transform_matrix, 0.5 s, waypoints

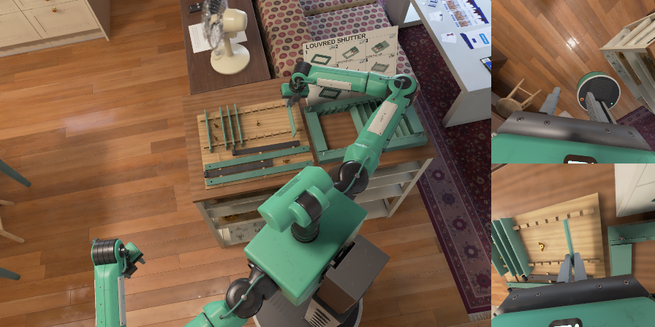R 514 -491 129, 18 15 -97, -62 -75 -23, 6. L 424 419 269, 0 0 -100, -1 -100 0, 52. Base. Camera -121 289 1504, 38 -28 -88, -73 -67 -10
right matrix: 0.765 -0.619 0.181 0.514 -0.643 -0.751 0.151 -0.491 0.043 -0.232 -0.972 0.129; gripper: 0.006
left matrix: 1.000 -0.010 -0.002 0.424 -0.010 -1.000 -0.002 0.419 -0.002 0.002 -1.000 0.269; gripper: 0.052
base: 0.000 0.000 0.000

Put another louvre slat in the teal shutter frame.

right matrix: 0.779 -0.560 0.281 0.364 -0.627 -0.702 0.337 -0.613 0.008 -0.439 -0.899 0.117; gripper: 0.000
left matrix: 1.000 -0.010 -0.002 0.424 -0.010 -1.000 -0.002 0.419 -0.002 0.002 -1.000 0.270
